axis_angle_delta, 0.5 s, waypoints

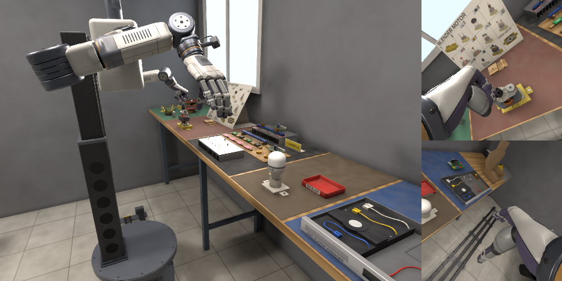R 214 -622 1112, 0 0 -100, 26 -97 0, 96, tips 15 -12 123, 21 106 124, 4 106 125, -13 107 122, -28 104 102. L 432 340 957, -1 0 -100, -100 -1 1, 0, tips 21 -44 80, 18 -45 124, 6 -44 75, -10 -40 66, -22 -39 60. Camera -48 -1209 1237, 38 87 -31, 91 -40 -3

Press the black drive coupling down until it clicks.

right position: 0.0 0.0 0.0; rotation: -0.07 -0.09 0.99 0.9; thumb: 0.0 0.0 0.0
left position: 0.1 0.0 -1.2; rotation: -0.75 0.56 -0.34 0.2; thumb: 0.0 0.0 0.0; index: 0.0 -0.2 0.1; middle: 0.0 0.0 0.1; ring: 0.0 0.0 0.0; little: 0.0 0.0 0.0
